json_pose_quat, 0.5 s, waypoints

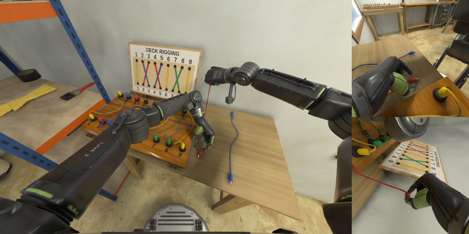R 678 -195 195, 72 -20 -67, 35 93 9, 3, tips 16 35 124, 16 60 126, 6 45 63, -10 43 56, -22 42 51. L 379 -114 45, -50 28 -82, 48 88 0, 15, tips 15 -25 124, 15 -68 125, 7 -43 74, -10 -40 67, -21 -39 60. Base. Head 0 46. Camera 105 -3 524, 69 0 -72, 0 -100 0
{"right": {"position": [0.678, -0.195, 0.195], "rotation": [0.407, 0.183, 0.895, -0.031], "gripper": 0.003, "thumb": [0.016, 0.035, 0.124], "index": [0.016, 0.060, 0.126], "middle": [0.006, 0.045, 0.063], "ring": [-0.010, 0.043, 0.056], "little": [-0.022, 0.042, 0.051]}, "left": {"position": [0.379, -0.114, 0.045], "rotation": [0.292, -0.236, -0.924, -0.075], "gripper": 0.015, "thumb": [0.015, -0.025, 0.124], "index": [0.015, -0.068, 0.125], "middle": [0.007, -0.043, 0.074], "ring": [-0.010, -0.040, 0.067], "little": [-0.021, -0.039, 0.060]}, "base": [0.000, 0.000, 0.000], "head": [-0.001, 0.800]}

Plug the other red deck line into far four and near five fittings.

{"right": {"position": [0.678, -0.194, 0.195], "gripper": 0.000, "thumb": [0.016, 0.047, 0.121], "index": [0.018, 0.049, 0.122], "ring": [-0.010, 0.044, 0.055]}, "left": {"position": [0.381, -0.112, 0.044], "rotation": [0.291, -0.256, -0.918, -0.082], "middle": [0.006, -0.043, 0.074]}}
